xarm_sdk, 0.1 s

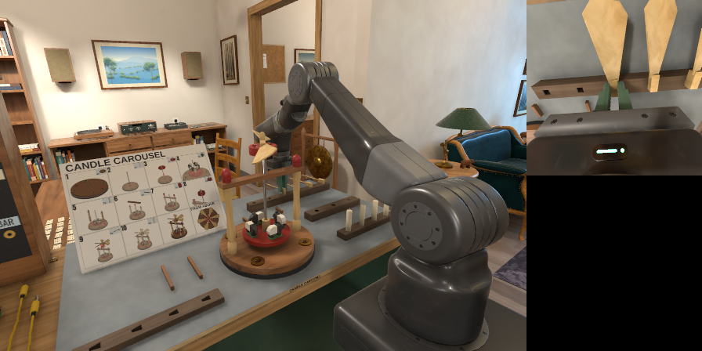R 735 -163 926, -5 0 -100, 1 -100 0, 12. Base. Camera -129 443 1319, 82 -49 -31, -53 -85 -4
arm.set_servo_cartesian([734.6, -162.7, 926.4, -179.9, 2.9, 0.8])
arm.set_gripper_position(91)
base.move(0.0, 0.0, 0.0)

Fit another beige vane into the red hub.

arm.set_servo_cartesian([735.5, -163.2, 941.5, -179.8, 2.8, 0.8])
arm.set_gripper_position(0)
base.move(0.1, 0.0, 0.0)
